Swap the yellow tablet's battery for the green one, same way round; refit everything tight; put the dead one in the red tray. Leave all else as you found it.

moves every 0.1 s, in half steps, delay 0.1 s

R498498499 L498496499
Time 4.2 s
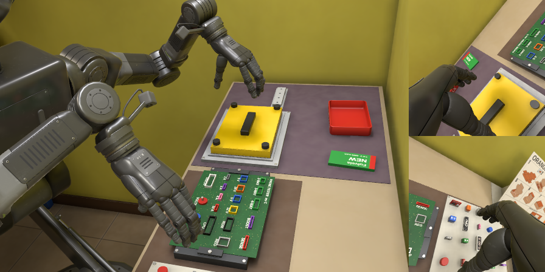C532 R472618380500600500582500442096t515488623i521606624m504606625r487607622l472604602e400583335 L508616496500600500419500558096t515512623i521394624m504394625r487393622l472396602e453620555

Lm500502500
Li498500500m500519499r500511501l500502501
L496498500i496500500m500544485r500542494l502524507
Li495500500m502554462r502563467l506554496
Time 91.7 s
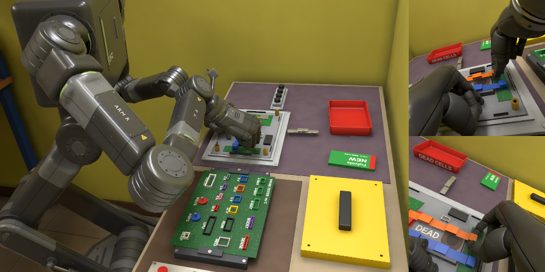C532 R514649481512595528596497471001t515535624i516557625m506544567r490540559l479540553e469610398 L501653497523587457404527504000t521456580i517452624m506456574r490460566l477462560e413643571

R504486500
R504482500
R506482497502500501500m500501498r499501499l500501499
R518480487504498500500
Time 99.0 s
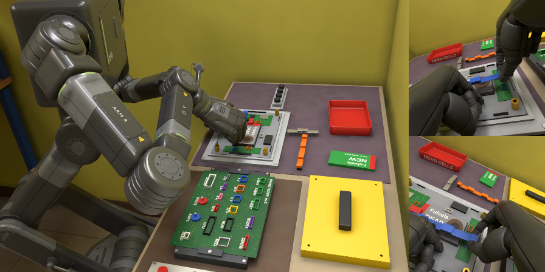C532 R506645481511595529596498471001t515534624i516557625m506545563r490541557l478541551e467610396 L501653497523587457404527504000t521456580i517452624m506456574r490460566l477462560e413643571

R575488439505500498500i507468482r500502499e484452446
R580494434505500498500e480454450
R578502433
R573512433
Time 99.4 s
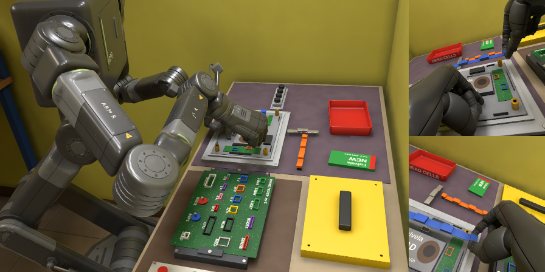C532 R520642470512594533596498471001t515535624i516557625m506545563r490543556l478542551e464602386 L501653497523587457404527504000t521456580i517452624m506456574r490460566l477462560e413643571

R565522440
R550526455
R531526473
R513520489
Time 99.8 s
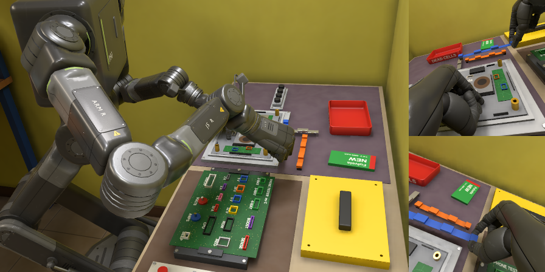C532 R532645458512594533596498471001t515535624i516557625m506545563r490543556l478542551e461598382 L501653497523587457404527504000t521456580i517452624m506456574r490460566l477462560e413642571

R505510496500500500500
hold
hold
hold
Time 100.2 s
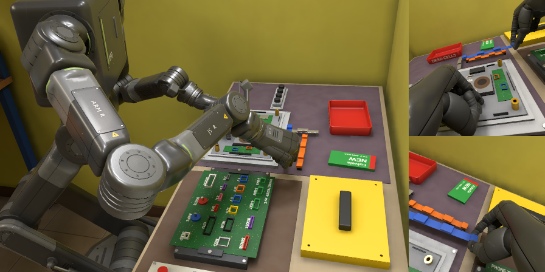C532 R534648456512593533596497472001t515535624i516557625m506545563r490543556l478542551e460598381 L501653497523587457404527504000t521456580i517452624m506456574r490460566l477462560e413642571

R504508502497502501500 L504514500
R504516505496504500500 L505498503
R504526505496506500500 L509476505
R503530504 L513456509502504505500i498490501
R499528502 L530452528501512510500i499500500
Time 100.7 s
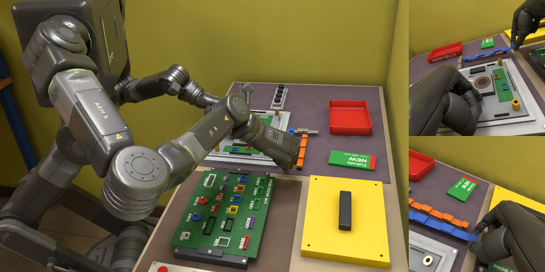C532 R534651456513594531595497469001t515535624i516557625m506545563r490543556l478542551e461600383 L502651498521588459403525504000t521456580i516443627m506456574r490460566l477462560e414643570

R499522502 L553458550504520518500i501509498
R499514502 L569464565504524523500i502509498
R501508503 L572466567503526524500i501507498
Re504496500 L561472559503522520500
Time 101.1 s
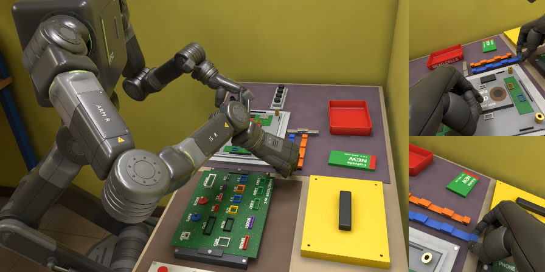C532 R534655457514594531595496469001t515535624i516557625m506545563r490543556l478542551e460602384 L510643506507591459402515516000t521456580i517449626m506456574r490460566l477462560e433641578

L547474544503518515500
L525486525501510510500
hold
L499500502
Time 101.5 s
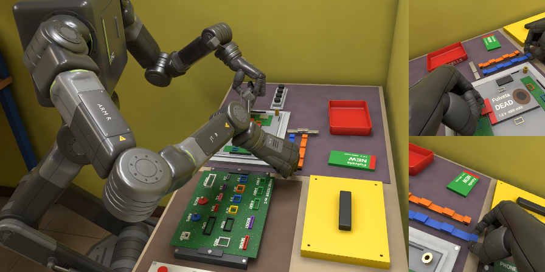C532 R534656457514594530595496469001t515535624i516557625m506545563r490543556l478542551e461601384 L520638515492591460404503528000t521456580i517452625m506456574r490460566l477462560e449634586

L500498500500500500500
hold
hold
Lt500500502i500497501
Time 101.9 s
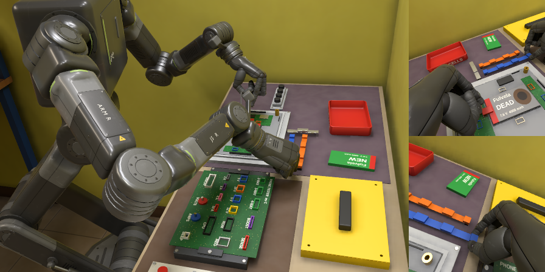C532 R534656457514594531595496469001t515535624i516557625m506545563r490543556l478542551e461602384 L520638515491591460404503528000t521456580i517452625m506456574r490460566l477462560e449634586

L497500501t499502518i498483504
Lt496519538i497463504
Lt495542540i499453499l501499499
Lt495551522i500461495
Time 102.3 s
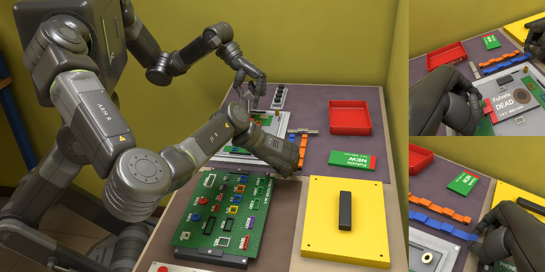C532 R534656457514594531595497469001t515535624i516557625m506545563r490543556l478542551e461601384 L520638515491591460404503528000t520459601i515433629m506456574r490460566l477462560e449634586

hold
Lt499518498l501500500
Li500497499
hold
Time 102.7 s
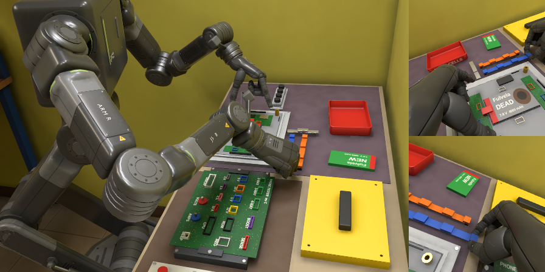C532 R534656457514594531595497469001t515535624i516557625m506545563r490543556l478542551e461602384 L520638515491591460404503528070t515511623i515396624m506456574r490460566l479461559e449634586

Lt500501500
hold
R500498500t502517494i503483493 L500500500t500491501i500505501
Rt499500500i500499500 L500504500t500487502i500511502
R500496500t500499500i500501500 L500510500t500486501i500512501
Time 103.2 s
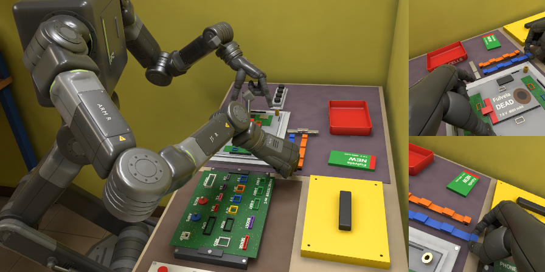C532 R534656457513594531595497469002t515534624i516557625m506545563r490543556l478542551e461601384 L520638515491591460404503528066t515508624i515398625m506456574r490460566l479461559e449634586

R500494500t500499500i500501500 L499516502i500513500
R499486502t500499499i500501499 L497520501i500511500
R499474502t501498500i500502500 L497524501t500497499i500512500
R495464509t500495500i499506500m500498503r500498504l500499501 L498526499t500491500i500512500
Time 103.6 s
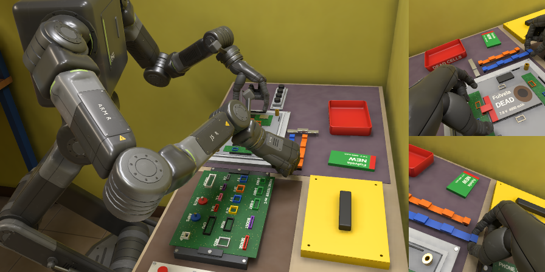C532 R534654457513594531595497469006t514532624i516559625m506545563r490543556l478542551e461601384 L520642515491591460404503528046t515496625i515415625m506456574r490460566l479461559e447634586

R485456524t500496501m500499504l501498505 L500526500t500489500i500512500
R469460547503500499500t500499501i499503500m500499507r500498507l500499504 L500522500t500491500i500511500
R455472573504498500500t500501500m500500505l500499503e521516528 L499518502t500491500i500505500
R445488588507496499500r500500504l500500502e523530540 L499514502t500491500i500504500
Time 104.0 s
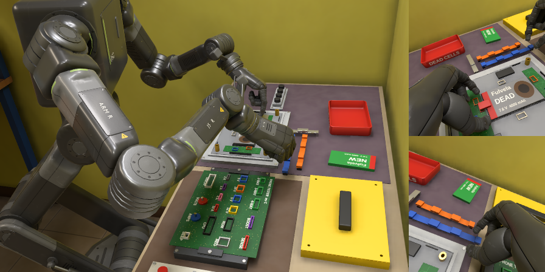C532 R530646463514594532595497469011t515528625i515565626m506544568r490540562l478540555e463600384 L520647515491591460404503528027t515485625i515429626m506457574r490460566l479461559e444635586

R443492594507496499500m500500502r500500502e526538548 L499512502t500498500
R442496593507498499500m500500502r500500502l501500502e524542556 L500510500t500497499i500507499m500500499r500499499l500500499
R443496592505498498500m500500502r500500502e523542563 L500508500t500498500i500501500m501500500r500499500l501500500
R450506578505498498500m500500502l500500502e515540556 L500506500t500497500i500501500m501500500l501500500
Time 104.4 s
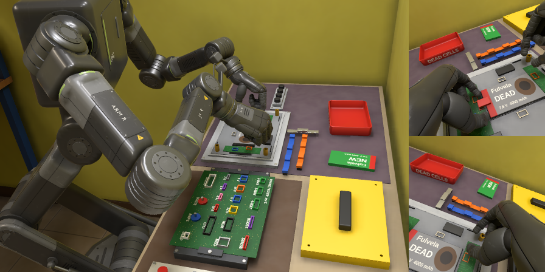C532 R519645482514592536596498470010t515529624i515565626m507543571r490540565l479540558e468607394 L520649515491591460404503528019t515479624i515434625m506457574r490460566l479461559e443636586

R467522552m500500502 L497506501t500493499i500504499m500500499r500500498l500500499
R483530527m500500502 L498502499t500497500i500498500m499500500r500501500l500500501
R493530508l501499501 Ll500500501
R497524501 L501500498m500500501r500500501l500500501
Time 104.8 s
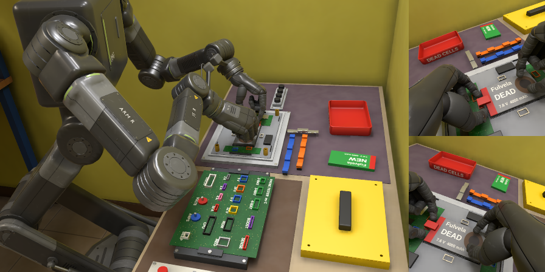C532 R513649492514591538596497471010t515529624i515565626m507543574r490540566l478540559e469614403 L520651516491591460404503528014t515474624i516434625m506457573r490460566l479461559e442636586

R499520497 L500502500
R501522498t499498501
R501522498499500502500
hold
